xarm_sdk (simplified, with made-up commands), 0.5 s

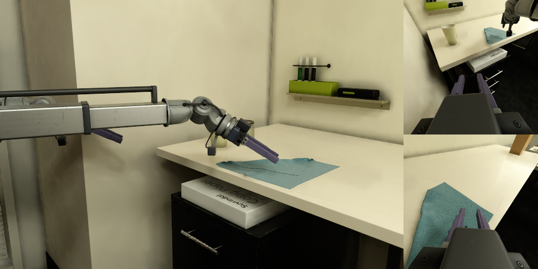R 888 -573 801, 54 -66 -52, -77 -63 0, 28. L 641 -145 816, 78 -42 -46, -47 -88 0, 30. Camera 149 -1140 1068, 63 74 -22, 76 -65 0
right.set_servo_cartesian([888.1, -572.8, 800.8, -179.8, -58.6, -50.8])
right.set_gripper_position(292)
left.set_servo_cartesian([641.3, -144.6, 815.7, -179.8, -62.6, -28.2])
left.set_gripper_position(319)

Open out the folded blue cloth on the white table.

right.set_servo_cartesian([940.7, -565.9, 774.1, -179.8, -51.0, -68.1])
right.set_gripper_position(322)
left.set_servo_cartesian([641.3, -144.7, 815.7, -179.8, -62.6, -28.2])
